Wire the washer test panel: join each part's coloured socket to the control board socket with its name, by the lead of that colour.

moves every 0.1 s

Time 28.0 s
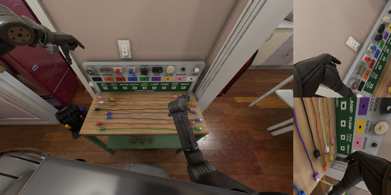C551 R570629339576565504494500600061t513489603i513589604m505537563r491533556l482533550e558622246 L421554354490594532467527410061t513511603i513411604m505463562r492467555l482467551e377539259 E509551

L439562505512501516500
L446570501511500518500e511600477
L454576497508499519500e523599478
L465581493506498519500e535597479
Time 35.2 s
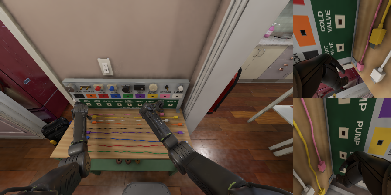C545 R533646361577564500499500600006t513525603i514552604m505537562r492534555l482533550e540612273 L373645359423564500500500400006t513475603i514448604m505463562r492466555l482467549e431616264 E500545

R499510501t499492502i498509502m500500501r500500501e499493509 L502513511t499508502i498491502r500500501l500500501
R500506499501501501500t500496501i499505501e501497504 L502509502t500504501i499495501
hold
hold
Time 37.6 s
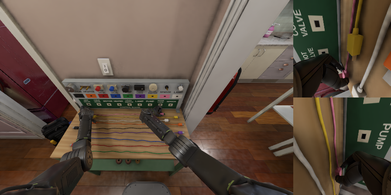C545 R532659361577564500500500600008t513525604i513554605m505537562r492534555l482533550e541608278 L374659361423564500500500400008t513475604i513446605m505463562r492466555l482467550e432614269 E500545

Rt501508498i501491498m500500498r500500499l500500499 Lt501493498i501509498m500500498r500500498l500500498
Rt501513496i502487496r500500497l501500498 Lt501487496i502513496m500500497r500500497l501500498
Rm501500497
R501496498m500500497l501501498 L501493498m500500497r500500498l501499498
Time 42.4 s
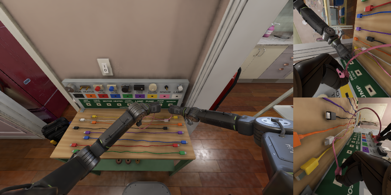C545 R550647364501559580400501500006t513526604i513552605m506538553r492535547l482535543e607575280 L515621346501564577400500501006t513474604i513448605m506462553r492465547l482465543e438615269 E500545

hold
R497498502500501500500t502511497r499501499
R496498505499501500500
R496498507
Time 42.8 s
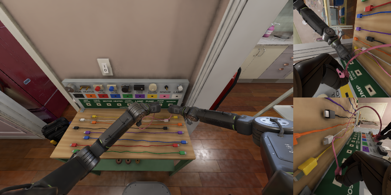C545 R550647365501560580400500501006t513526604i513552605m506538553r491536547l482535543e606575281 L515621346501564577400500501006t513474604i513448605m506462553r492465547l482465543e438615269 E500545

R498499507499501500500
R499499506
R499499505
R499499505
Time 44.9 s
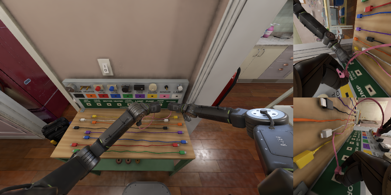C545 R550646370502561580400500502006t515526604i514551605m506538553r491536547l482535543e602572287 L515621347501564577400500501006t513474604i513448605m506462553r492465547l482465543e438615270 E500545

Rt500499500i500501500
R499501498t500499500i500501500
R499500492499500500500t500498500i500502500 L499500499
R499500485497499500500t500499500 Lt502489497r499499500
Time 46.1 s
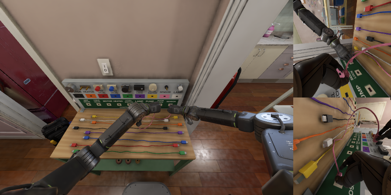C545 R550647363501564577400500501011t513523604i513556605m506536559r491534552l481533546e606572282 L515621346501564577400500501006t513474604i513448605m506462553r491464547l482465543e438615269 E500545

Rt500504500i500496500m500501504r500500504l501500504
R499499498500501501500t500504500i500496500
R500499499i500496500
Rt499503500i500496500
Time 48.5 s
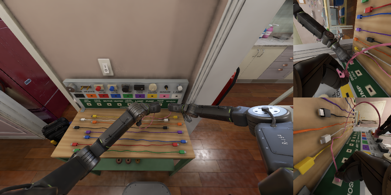C545 R550647369501565576400500501000t516531605i515544606m506537556r492535550l482534545e602569290 L515621347501564577400500501006t513474604i513448605m506462553r491464547l482465543e438616272 E500545

R499504514t500528487i505473485m500500499l500501499
hold
R499504514t500530486i505471484r500501499
Rt500531485i505470483m500500499
Rt500532484i505469482r500501499l500500499
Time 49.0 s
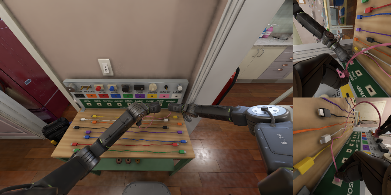C545 R549646369501565576400500501000t517530605i515543606m506537554r492536549l482535544e602569290 L515621347501564577400500501006t513474604i513448605m506462553r491464547l482465543e438616272 E500545

R499504514t500533483i506469481r500500499
Rt500534482i506468480m500501499
R499503509t500530485i505471483m500501500
R499501502t498515493i502488493m500499503r500500501l500500502
R499498498t496497498i499508499m500498506r500498505l500499503
R499495497t495490499i496516500m500500506r500498507l501498506
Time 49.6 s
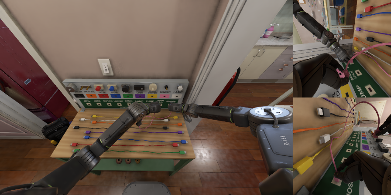C545 R549646367501565576400500502000t517529605i519544605m506536557r492535549l481534545e603569287 L515621347501564577400500501006t513474604i513448605m506462553r491464547l482465543e438615270 E500545

R499488490t494489500i492517500m500500505 L503500500
R498478476t494488500i494515499m500500504 L509499499e502495508
R501472461t495491500i498504499m500500502 L518499499501500500500e507494511
R506470452t500498500i501499500r500500501l500500501 L526501501502500500500e516494512
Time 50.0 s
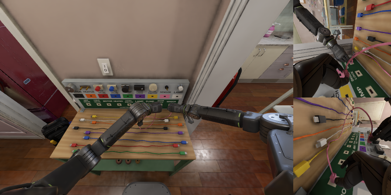C545 R550641360501565576400500502018t511518604i512562604m506536562r492534555l482533549e610571278 L517621346501564577400500501006t513474604i513448605m506462553r491464547l482465543e439614271 E500545

R513472449t501502501 L533502503502500500500
R518475448 L537503506503500500500t500489497i502512496
R521479450t501502500 L536503511503500500500
R521483453 L532502518503500499500
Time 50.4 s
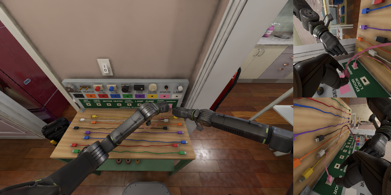C545 R555632344501564577400500502016t512519605i513559605m506537562r492534556l482533550e621570262 L529622349501562578400500501006t513474604i513448605m506462553r491464547l482465543e448613274 E500545

R519488461 L523501524503500499500
R514492470 L513500528503501499500
R508495481 L505499527503501500500
R503497489 L500499522
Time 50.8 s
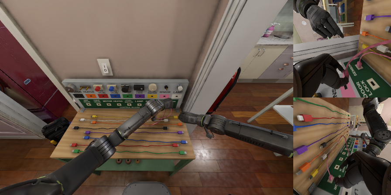C545 R560629334501564577400500501016t513520604i513559605m506537562r492534556l482533550e626565251 L535623358501560580400500502006t512474604i513448605m506462553r491464547l482465543e454609279 E500545

L499499514
hold
hold
hold
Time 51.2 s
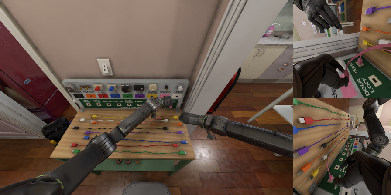C545 R561629333501564576400500501016t513520604i513559605m506537562r492534556l482533550e627565250 L535623361501559581400500502006t512474604i513448605m506462553r491464547l482465543e455607281 E500545

hold
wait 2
Lt502489497
hold
hold
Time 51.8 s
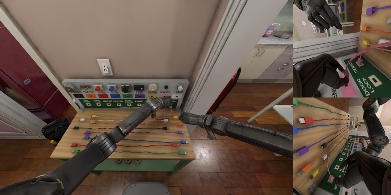C545 R561629333501564576400500501016t513520604i513559605m506537562r492534556l482533550e627565250 L535623361501559581400500502006t512474604i513448605m506462553r491464547l482465543e455607281 E500545

L498500507500499497500
L498500515499499496500
L498500517499499496500
L499499513
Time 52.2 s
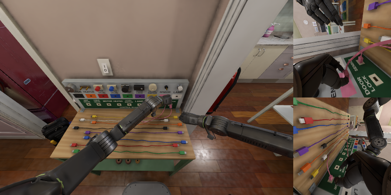C545 R561629333501564576400500501016t513520604i513559605m506537562r492534556l482533550e627565250 L535623365503560580400503501006t513474604i513448605m506462553r491464547l482465543e456606283 E500545

L499499508
L499499505
L499499504
L499499504
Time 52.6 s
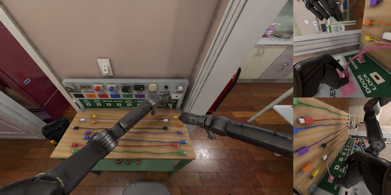C545 R561629333501564577400500501016t513520604i513559605m506537562r492534556l482533550e627565251 L535623368503560580400504501006t513474604i513449605m506462553r491464547l482465543e456604284 E500545

L499499504
hold
L498500503
hold
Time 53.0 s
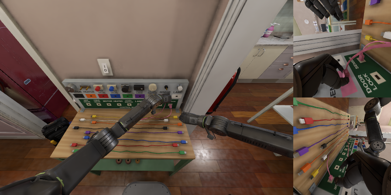C545 R561629333501564577400500501016t513520604i513559605m506537562r492534556l482533550e627565251 L535623369503560580400504501006t514474604i514449605m506462553r491464547l482465543e457604285 E500545

L498500502
hold
hold
L498499504t501482494i502517493
L498498506t502478492i503521491
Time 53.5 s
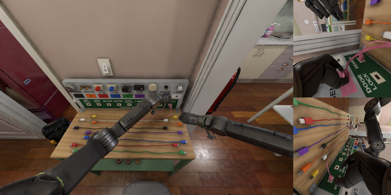C545 R561629333501564577400500501016t513520604i513559605m506537562r492534556l482533550e627565251 L535623369503560580400504501006t514474604i513449605m506462553r491464547l482465543e457604285 E500545

L498498508e498491509
L498499509i504521491e497489510
Lt501478491
L498500506
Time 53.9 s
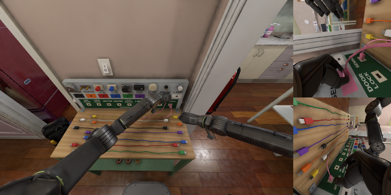C545 R561629333501564577400500501016t513520604i513559605m506537562r492534556l482533550e627565252 L535622371503560580400504501005t515473604i513449605m506462553r491464547l482465543e456601288 E500545

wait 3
Lt500479492
L498500504t500489497i502511496
L498500501t501500500i500501500
L498501500t500501500i500499500
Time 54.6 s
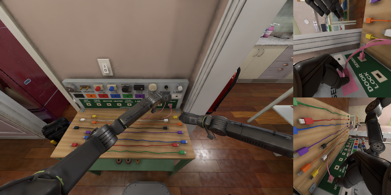C545 R561629333501564577400500501016t513520604i513559605m506537562r492534556l482533550e627565251 L535622371503560580400504501007t515474604i513448605m506462553r491464547l482465543e456601288 E500545

L498501499t500501500i500499500
L498500494500500500500t500502500i500498500
L498499487498500501500t500501500i500499500
L499499482496500502500
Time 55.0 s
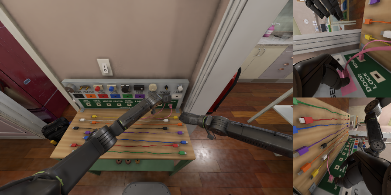C545 R561629333501564576400500501016t513520604i513559605m506537562r492534556l482533550e627565250 L535623368503561579400503501010t515476604i513445605m506462553r491464547l482465543e455602286 E500545

L499499480495500503500
L500500483496500503500
Lt499501500m500501503r500501502l500501502
Lt498501500i500499500m500500505l500501503
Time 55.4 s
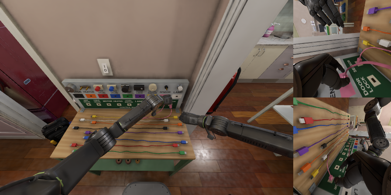C545 R561629333501564576400500501016t513520604i513559605m506537562r492534556l482533550e627565250 L535623363501564577400500501010t515476604i513445605m506462554r491464548l481465544e454604285 E500545

L499499498t498502500m500500505r500502505l501502505
Li499498500m500500504r500500504l500500503
Li500499500m500502504r500500503l500500503
Lt499498500i500502500m499501505r500501504l501501503
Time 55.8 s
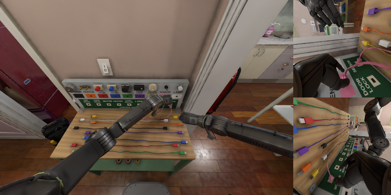C545 R561629333501564576400500501016t513520604i513559605m506537562r492534556l482533550e627565250 L535623363501564577400500501012t513478604i513444605m506463560r491465553l481466548e454604285 E500545

Lt499496500i500504500
L499498500i500504500
Lt500496500i500504500
L499498501i500505500
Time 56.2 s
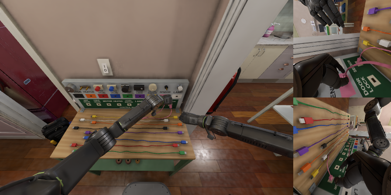C545 R561629333501564576400500501016t513520604i513559605m506537562r492534556l482533550e627565250 L535623363501564577400500501005t513473604i513448605m505463563r491466556l482468550e454603285 E500545

Lt500497500
L499499501t500497500i501505500
L499499501t500497500i501505500
L499499502t500497500i501505500
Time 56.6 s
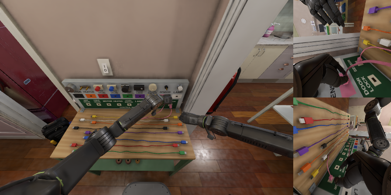C545 R561629333501564576400500501016t513520604i513559605m506537562r492534556l482533550e627565250 L535623364501564577400500501000t513470604i514453606m505463563r491466556l482468550e454603286 E500545

L499500505t500497500i501505499
L499500507t499500500i500502499
L499501510500500500500t501488496i502514495m500500498r500500499l500499499
L498501513t502476489i504524487m501500497r500500497l500500498
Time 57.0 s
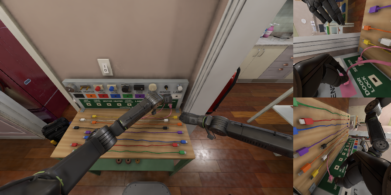C545 R561629333501564577400500501016t513520604i513559605m506537562r492534556l482533550e627565252 L535623366501564577400500501000t514470604i515455606m505463562r491466555l482467549e455602288 E500545

L498502515t503469484i506531481
L497502517500500500500m500500497l501500498
L497503517i506531480m500500497r500500498l501499498
Lt502468483i506532480r500500498
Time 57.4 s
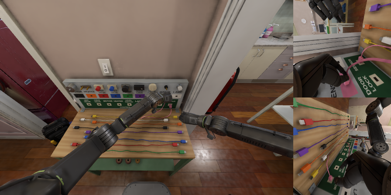C545 R561628334501564577400500501016t513520604i513559605m506537562r492534556l482533550e627565253 L536622368501565576400500501000t515470605i515456606m505463558r491466552l483467547e456601290 E500545

Lm500500497r500500498l500500498
hold
Lm500500498r500500498l500500498
Lm500500498r500500498
hold
L496504511t502469484i505530481m500500498
L496504504t500480491i503518490m500500502r500500501l500500501
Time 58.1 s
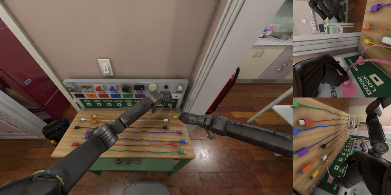C545 R561628334501564577400500501016t513520604i513559605m506537562r492534556l482533550e627565253 L536622369501565576400500501000t515470605i515456606m505463554r492467549l482467544e456600290 E500545

R499502504 L496503496t498498498i499498498m500500505r500500503l500500503
R498503505 L496500485t497509500i498486500r500500506l500499504
R497504504500501500500 L495495473500498500500t498512500i498485499m500500504r500499504l501500505
R496505504500505500500 L491488457500495500500t499512501i499486500r500499503
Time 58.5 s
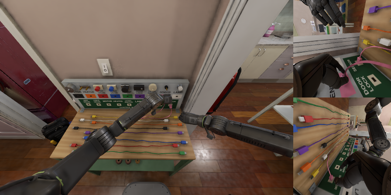C545 R561630333501565576400499501016t513520604i513559605m506537562r492534556l482533550e626565250 L535623363501565576400500501008t513476604i513446605m505463559r492467554l482466548e454603285 E500545

R496505503500510500500 L482486449501490500500t500505500i500495500m500500502
R496507505500515500500 L465490451500484500500m500500502r500500501
R497507508501519499500 L450497460500480500500
R497508510501522499500 L438502470500478500500i500501500m500500502
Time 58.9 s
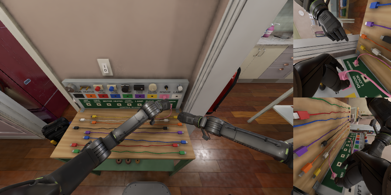C545 R560632336511565575401500515016t513520604i513559605m506537562r492534556l482533550e624575250 L526619348490564576401500487016t512481604i513440605m505463561r492466555l482467550e447612276 E500545

R496508511501523500500 L433506476500478500500e465518467
R496508510501523500500 L431507479500478500500
R496507510501523500500 L431508482500478500500
R496507510501522500500 L430509485500477501500
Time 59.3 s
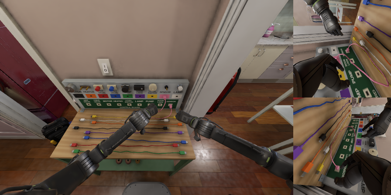C545 R560635339530565570408500540016t513520604i513559605m506537562r492534556l482533550e619588248 L503621341472565571407501463016t512481604i513441605m505463562r492466555l482467550e436618264 E500545

R496507510501522500500 L430510488500477501500
R495507510500522500500 L429511491500477501500
R495507510500522499500 L428511494500477501500
R495507511500522499500 L428511497500477501500
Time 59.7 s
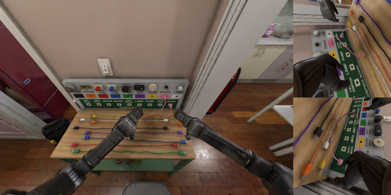C545 R560638343546565560421499561016t513520604i513559605m506537562r492534556l482533550e610600250 L480625338455565562419501441016t512481604i513441605m505463562r492466555l482467550e426620254 E500545

R495506512500522499500 L428511500500477501500
R495506512500522499500 L428512503500478500500
R495506512500521500500 L429512507500478500500
R495505512501521500500 L429512510500478500500
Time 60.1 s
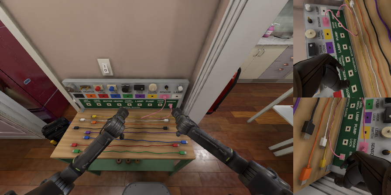C545 R559640346560565547439500579016t513520604i513559605m506537562r492534556l482533550e599608254 L456629338442565549436501423016t512481604i513441605m505463562r492466555l482467550e418619247 E500545

R495505513501521500500 L430513512500477501500
R496505513501522499500 L430513515500477501500
R496505513500522499500 L430514517500477501500
R497506512500522500500e458512517 L431514519500478501500
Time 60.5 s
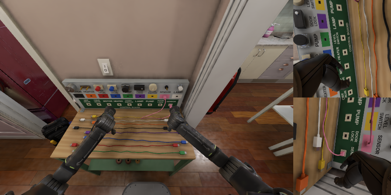C545 R559642350570564530460500592016t513520604i513559605m506537562r492534556l482533550e587614260 L433633342431565532458500409016t512481604i513441605m505463562r492466555l482467550e415617245 E500545

R497507511500521500500e455512513 L432515520500478501500
R498509508500521500500e453512510 L432516521500478500500
R498510506500521500500e453509509 L436518522501479500500
R498510503500519500500e454508506 L446523522501480500500
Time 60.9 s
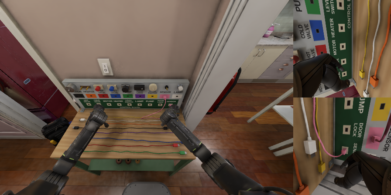C545 R558645353575565512484500599016t513520604i513559605m506537562r492534556l482533550e572618263 L411639349425565514482500402016t512481604i513441605m505463562r492466555l482467550e414616250 E500545

R499510502500516499500e458506503 L460526520500483501500
R500508500500511499500e467504500 L476525516500488501500
R500506499e479502499 L490519512
Re489501499 L498511506
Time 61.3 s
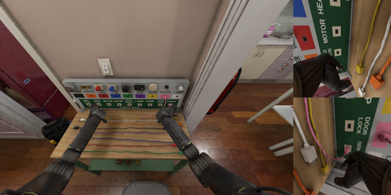C545 R558648353577564500499500600016t513520604i513559605m506537562r492534556l482533550e561619263 L400647354423564502498500400016t512481604i513441605m505463562r492466555l482467550e418615257 E500545

R500501498500501500500 L501505502
hold
R501499499
hold
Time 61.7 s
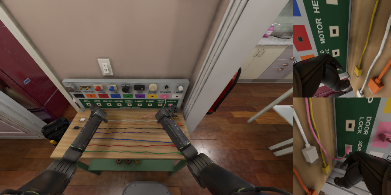C545 R558648353577564500500500600016t513520604i513559605m506537562r492534556l482533550e559620263 L400649355423564502498500400016t512481604i513441605m505463562r492466555l482467550e419615258 E500545

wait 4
R502500500 L501499499
L502498499
hold
hold
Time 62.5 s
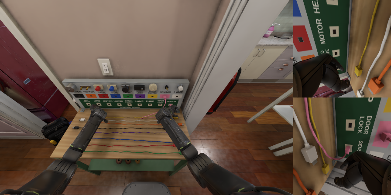C545 R558649353577564500500500600016t513520604i513559605m506537562r492534556l482533550e559619263 L400648355423564502498500400016t512481604i513441605m505463562r492466555l482467550e419615258 E500545

R501499499
hold
hold
R501506499 L500506500500499500500
R501513499501501500500 L500513500
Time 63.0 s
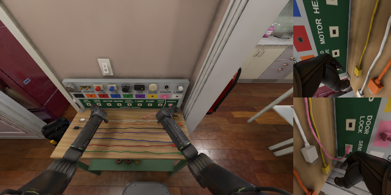C545 R558649354577564500500500600016t513520604i513559605m506537562r492534556l482533550e560619264 L400649355423564501498500400016t512481604i513441605m505463562r492466555l482467550e419615258 E500545

R501522499 L500522501
R500525499 L500525500
R500523498500501501500 L501523500
R500518498 L501518499
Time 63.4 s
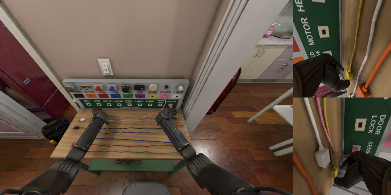C545 R558657353577564499502499600016t513520604i513559605m506537562r492534556l482533550e558620263 L400657356423564501499500400016t512481604i513441605m505463562r492466555l482467550e422616259 E500545

R501511499 L501510499
R501505500500500500500
hold
hold
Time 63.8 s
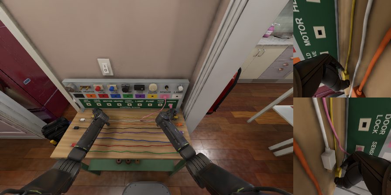C545 R558659354576565499502499600015t513520604i513559605m506537562r492534556l482533550e558620264 L400659356423564501499500400016t512481604i513441605m505463562r492466555l482467550e423616259 E500545

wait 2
Rt500505500i500495500 Lt500496500i500505500
Rt500510500i500490500 Lt500490500i500510500
Rt500503499i500497499r500500499 Lt500498500i500503500
Rt500499500i500499500r500500499 Lt501493498i501507498m500500498r500500498l500500498
